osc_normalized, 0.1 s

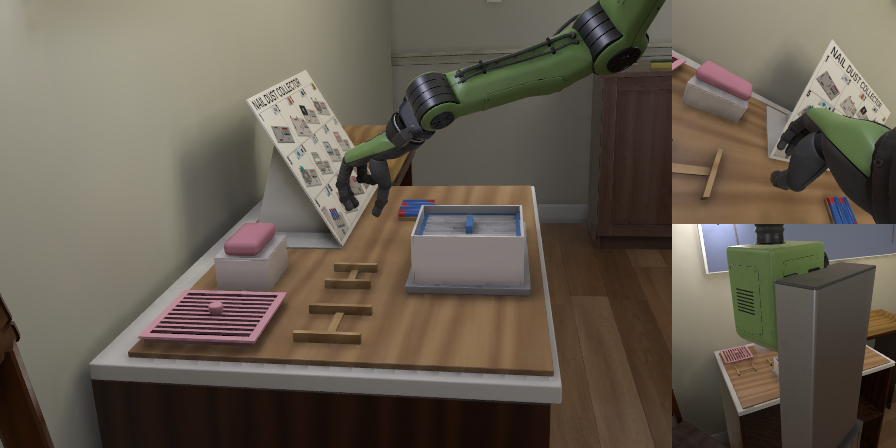R 417 -526 879, 4 -16 -99, 66 -73 15, 32, tips 15 23 124, 24 70 125, 6 71 126, -10 40 66. Base. Camera 731 683 1238, -20 -93 -30, -97 23 -6

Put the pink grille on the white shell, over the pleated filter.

[0.002, 0.007, 0.004, 0.000, 0.000, 0.000, 0.32, 0.000, 0.000, 0.000, 0.000, 0.000, 0.000, 0.000, 0.000, 0.000, 0.000, 0.000, 0.000, 0.000, 0.000, 0.065]
